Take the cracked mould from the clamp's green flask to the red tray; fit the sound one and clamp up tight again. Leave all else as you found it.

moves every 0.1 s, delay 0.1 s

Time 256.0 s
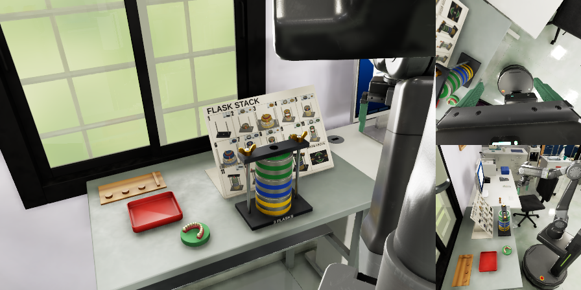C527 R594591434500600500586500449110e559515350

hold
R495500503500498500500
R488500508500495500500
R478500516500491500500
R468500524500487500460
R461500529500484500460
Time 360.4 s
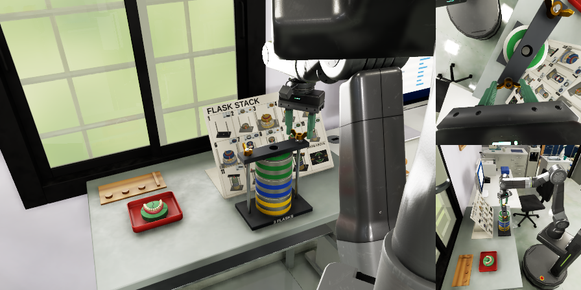C527 R549605467500600500417500556049e549522377

hold
R500499499500500500513
hold
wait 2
R501499500
R504499506
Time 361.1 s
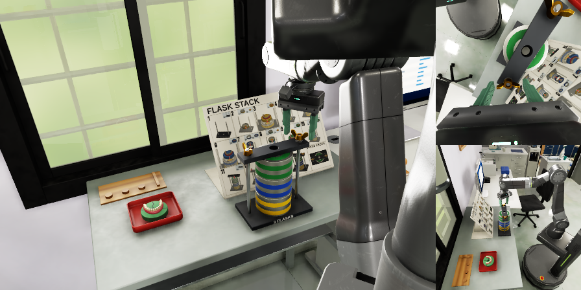C527 R549605467500600500417500556062e549522377

R506498512
R499497514
R491497509
R485498491500499500500
R481498477500498500500
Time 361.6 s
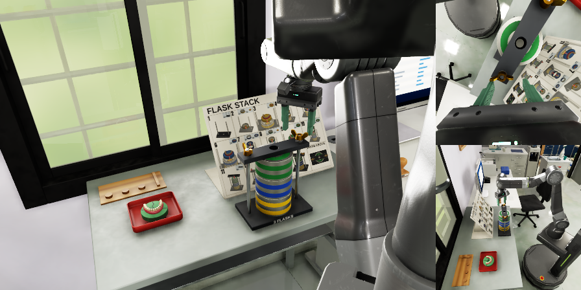C527 R548605472500600500417500556062e548524382

R475498482500498500500
R473499498500498500500
R482500516500498501500
R496500527500498501500
R513500526500498500500
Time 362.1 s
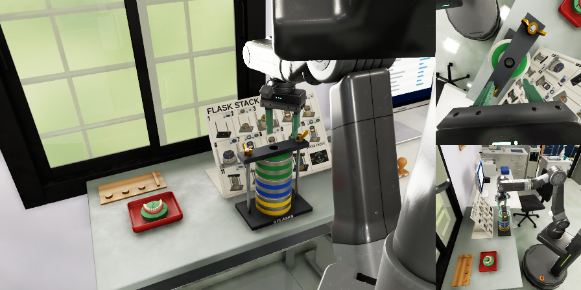C527 R537604469500600500415500553062e544524380

R525500517501498500500
R527500499501497501500
R521499482
R506499471500498500500
R490499468500497499500
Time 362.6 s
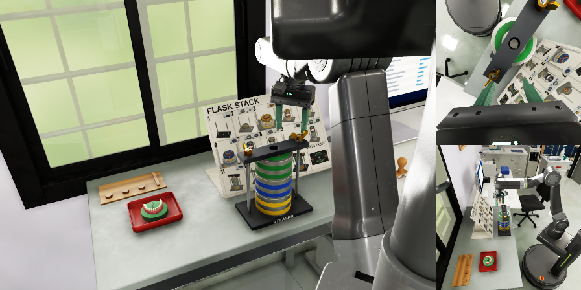C527 R546605474499600500413499549061e547525384

R477499479
R472499494500498500500
R480501513500498500500
R492500526500498500500
R509500528500498501500
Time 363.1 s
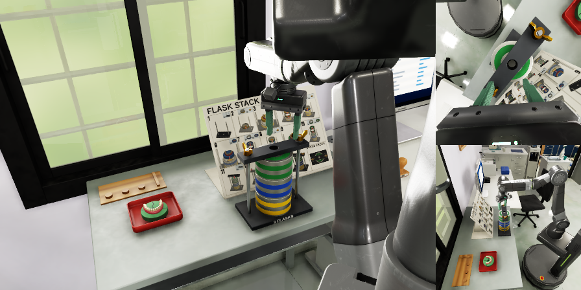C527 R537605468500600500411500545062e544523379

R523500520500498501500
R527500502500498500500
R523499485501497500500
R509499472501497500500
R494499467
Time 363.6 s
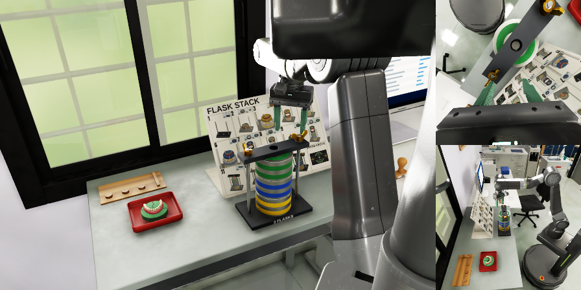C527 R545605474500600500409500541061e547525383

R479499476500498499500
R473499491499498500500
R479500511499498500500
R489500525500498500500
R505500528500498500500
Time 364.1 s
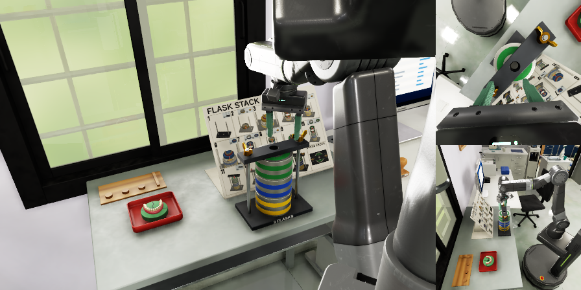C527 R537605467500600500407500538062e545523378

R520500522500498501500
R527500506501497501500
R525500488501497500500
R512499473
R497499467500498499500
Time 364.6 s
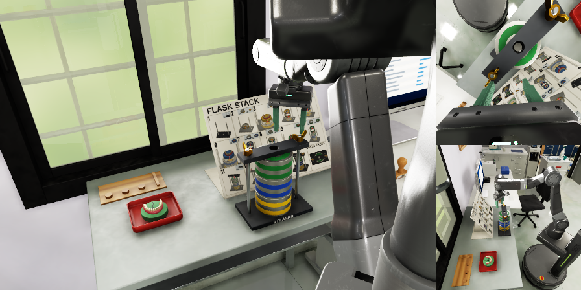C527 R544606474499600500406499534061e547525383

R482499474500497500500
R474499488500498500500
R478500508499498500500
R486500523499498500500
R502500529500498500500
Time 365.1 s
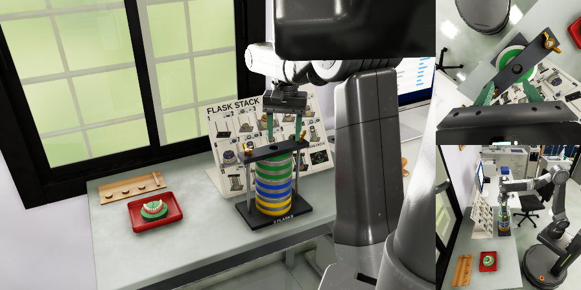C527 R537605466500600500405500530062e545522377

R518500524501498500500
R526500509501498501500
R525500491500498501500
R515499475500497500500
R505499468
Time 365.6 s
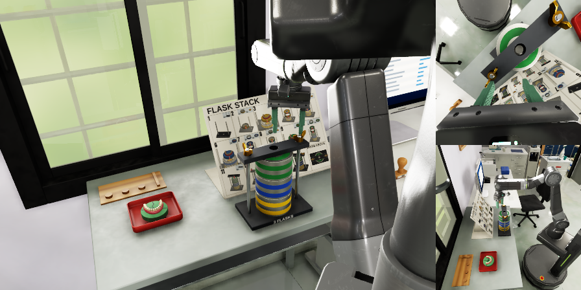C527 R544606473499600500404499526061e546525383

R507500477500499499500
R511500493500500499465
R511500503
R507501503
hold
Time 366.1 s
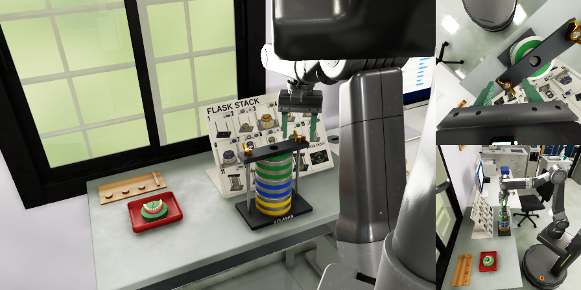C527 R548606466500600500403500524062e549522377

hold
R500499499
hold
hold
hold
R500499499500509500500
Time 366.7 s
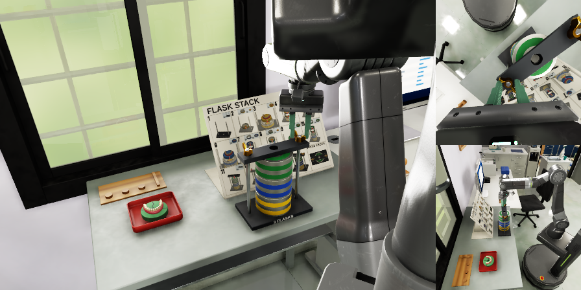C527 R549606467500600500403500524027e549522378

R500499499500526500500
R501499499500537500500
R500499498500540501500
R500499498500536500500
R500499498500528500500
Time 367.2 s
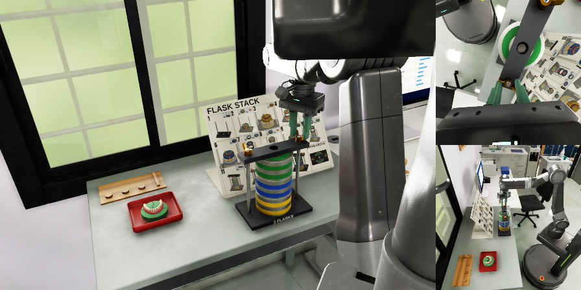C527 R549606467500600500430500572028e549522378

R500499498500522500500
R500499498500520500500
R500499498500519500500
R500499498500519500500
R500499498500520500500
